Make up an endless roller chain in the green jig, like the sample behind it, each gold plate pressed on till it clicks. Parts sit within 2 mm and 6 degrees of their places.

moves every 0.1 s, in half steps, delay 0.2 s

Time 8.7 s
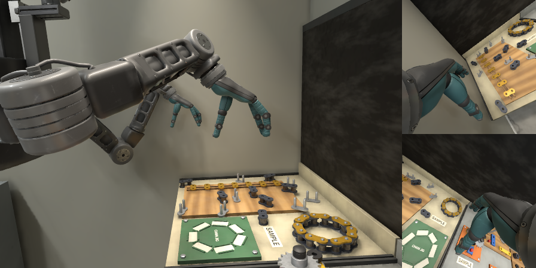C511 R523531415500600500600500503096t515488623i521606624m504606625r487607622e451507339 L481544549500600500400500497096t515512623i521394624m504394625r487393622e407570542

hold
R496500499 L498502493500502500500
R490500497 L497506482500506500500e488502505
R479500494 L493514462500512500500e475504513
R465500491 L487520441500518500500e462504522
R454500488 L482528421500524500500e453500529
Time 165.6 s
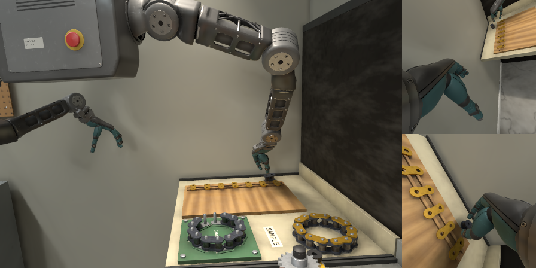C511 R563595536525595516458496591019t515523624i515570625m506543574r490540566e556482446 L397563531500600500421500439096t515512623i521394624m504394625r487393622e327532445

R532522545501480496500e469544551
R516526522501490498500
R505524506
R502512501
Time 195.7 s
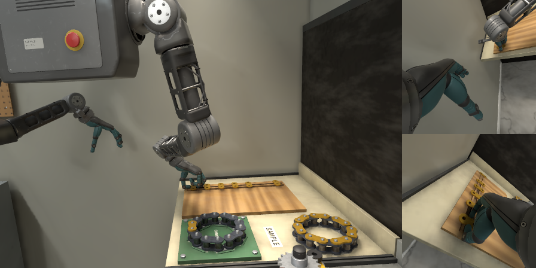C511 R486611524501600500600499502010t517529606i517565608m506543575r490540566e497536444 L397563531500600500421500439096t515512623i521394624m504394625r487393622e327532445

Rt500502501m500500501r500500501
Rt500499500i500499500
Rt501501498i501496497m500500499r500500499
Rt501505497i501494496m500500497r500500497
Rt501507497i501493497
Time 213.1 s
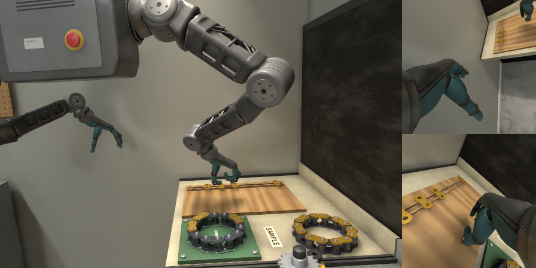C511 R518595494500600503598499520018t517524606i517570608m506543574r490540566e544503421 L397563531500600500421500439096t515512623i521394624m504394625r487393622e327532445

R491502610498518499500e445560577
R494506586500514500500e455544566
R496512560500510500500e466528548
R499526529
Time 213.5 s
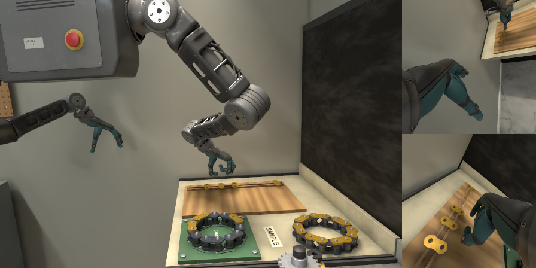C511 R516595519500600501600500506018t517524606i517570608m506543574r490540566e532519437 L397562531500600500421500439096t515512623i521394624m504394625r487393622e327532445

R500536513501502498500
R501534503
R500524500
R501512498
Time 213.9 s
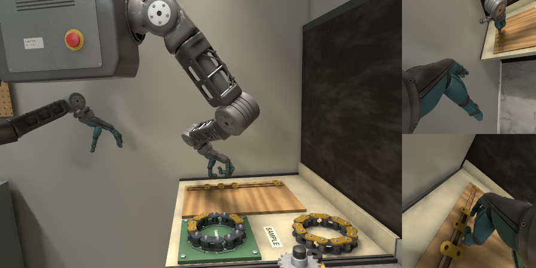C511 R516601525501600500600499502018t517524606i517570608m506543574r490540566e525524444 L397563531500600500421500439096t515512623i521394624m504394625r487393622e327532445

R501504498
hold
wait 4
R500510500
R500520500
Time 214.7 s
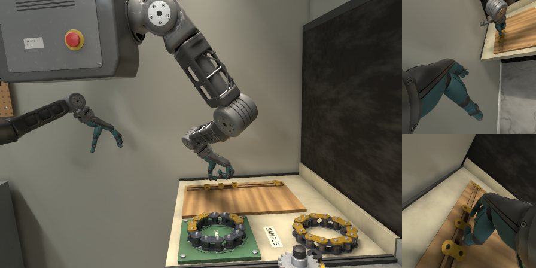C511 R516603525501600501600499502018t517524606i517570608m506543574r490540566e524524444 L397563531500600500421500439096t515512623i521394624m504394625r487393622e327532445

R499528502500502500500
R499530502
R500524500t500503499i500497499r500500499
R501516498t501505500i501495500r500501500
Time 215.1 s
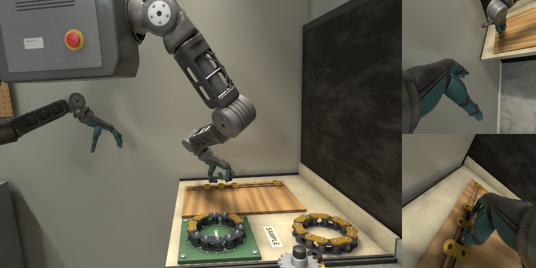C511 R516607525501600501600499502018t517524606i517570608m506543574r490540566e522526445 L397563531500600500421500439096t515512623i521394624m504394625r487393622e327532445

Rt500508500
R500502500t500502499i500498499m500500499r500500499
Rt500504498i500496498m500500497r500500497
Rt501505498i501494497
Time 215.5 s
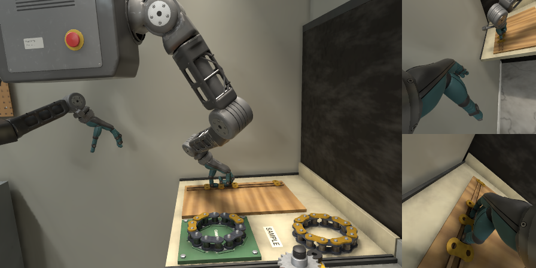C511 R516611525501600501600499502011t517528606i518566608m506543574r490541566e521526446 L397563531500600500421500439096t515512623i521394624m504394625r487393622e327532445

Ri501494498m500500497r500500497
R500498500t501506498i501494498m500500497r500500497
R500490500t501506498i501493498m500500497
R498476499t500507498m500500497r500500497
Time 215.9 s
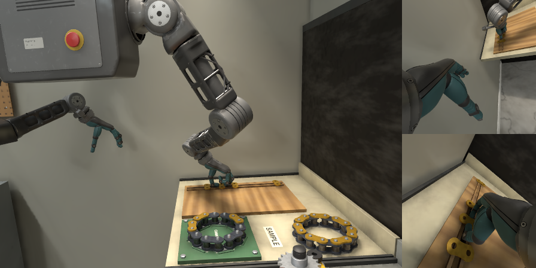C511 R516611525501600501600499502008t517531605i518564606m506543571r490541563e521526446 L397563531500600500421500439096t515512623i521394624m504394625r487393622e327532445

R500452500t500507497m500500497e523486494
R501436498500498500500t500508496i501493497m500500497r500501497
R500438487500492500500
R497452468499484502500i501492497m500501498r500501498
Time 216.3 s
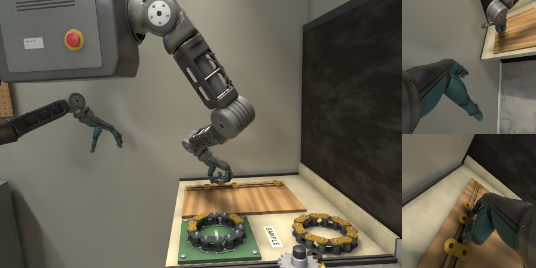C511 R515605525501600501600499502008t517531606i518563607m506543567r490541559e523525445 L397563531500600500421500439096t515512623i521394624m504394625r487393622e327532445

R495472442499470502500
R496488419500458500500t501508497m500501498r500501499
R494498398500446500500e573418433
R491500388501440503500e577396440
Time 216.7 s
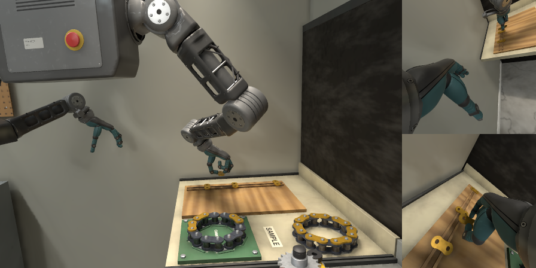C511 R515595518500600501599500514008t517531606i518563608m506544564r490542557e532519437 L397563531500600500421500439096t515512623i521394624m504394625r487393622e327532445

R490500384501438503500e570388455
R490500382501438503500
R490500382499436502500
R492500384499436502500
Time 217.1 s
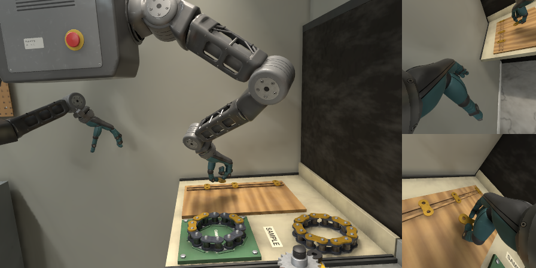C511 R514594495499600502584499554008t518531607i518563608m506545563r490543556e547498424 L397562531500600500421500439096t515512623i521394624m504394625r487393622e327532445

R491500386499438502500
R491500388499440504500
R492504403499448504500
R495510423501458503500
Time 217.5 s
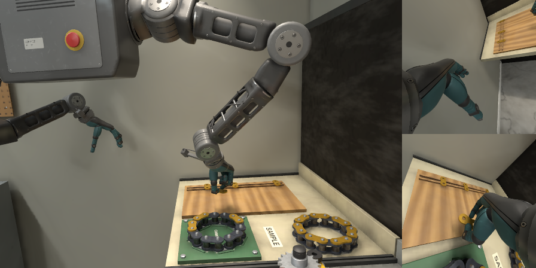C511 R511594470498600502550500587008t518531607i518563608m506545563r490543556e556478423 L397563531500600500421500439096t515512623i521394624m504394625r487393622e327532445

R496522451501474503500
R498532472500486500500
R499530491500494500500
R501522498
